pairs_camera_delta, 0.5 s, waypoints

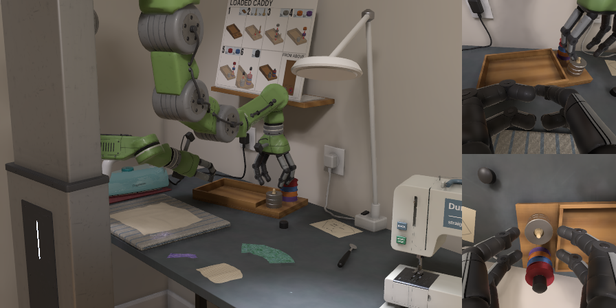R 131 82 2017, 3 96 27, -81 -13 58, 49, tips 18 -33 146, 18 32 147, -18 33 146, -18 -33 146. L -59 58 2000, 69 28 67, 65 18 -74, 0, tips 0 0 146, 18 -11 108, -18 -11 108, -18 11 108. Base. Camera 665, 0 -97 -24

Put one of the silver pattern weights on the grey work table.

R: position x=+0 y=+34 z=+8 grip=-23 thumb thumb_x=+0 thumb_y=+12 thumb_z=+0 index index_x=+0 index_y=-13 index_z=+0 middle middle_x=+0 middle_y=-11 middle_z=+0 ring ring_x=+0 ring_y=+11 ring_z=+0 | L: position x=+0 y=+0 z=+0 thumb thumb_x=+0 thumb_y=+0 thumb_z=+0 index index_x=+0 index_y=+0 index_z=+0 middle middle_x=+0 middle_y=+0 middle_z=+0 ring ring_x=+0 ring_y=+0 ring_z=+0 | base forward=+0 left=+0 turn_left=+0.0
